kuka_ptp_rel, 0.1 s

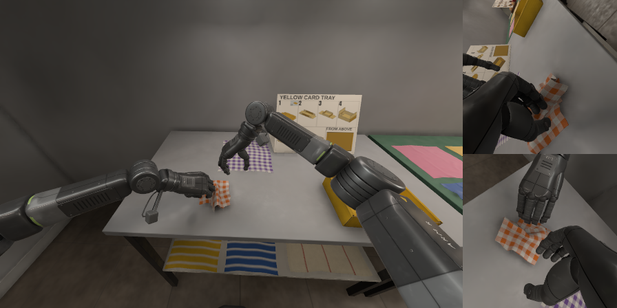R joints 86 13 -68 67 94 -86 -45, 535 1 953, 2 -18 -98, -12 98 -18, 52, tips 15 13 124, 21 80 125, 4 81 125, -12 81 121, -28 83 109. L joints 73 57 -79 116 82 -40 -35, 464 121 885, 38 -9 -92, -9 99 -14, 13, tips 15 -33 124, 21 -61 125, 4 -61 125, -12 -62 122, -28 -64 110. Torso joints 253. Base. Head 2 34. Camera 120 5 1354, 78 3 -62, 4 -100 0

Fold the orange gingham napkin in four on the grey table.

R: GRIP(52.3)
L: PTP_REL {A1 -0.95, A2 -0.37, A3 -0.31, A4 -0.80, A5 -0.46, A6 0.84, A7 -0.67}
L: GRIP(12.4)
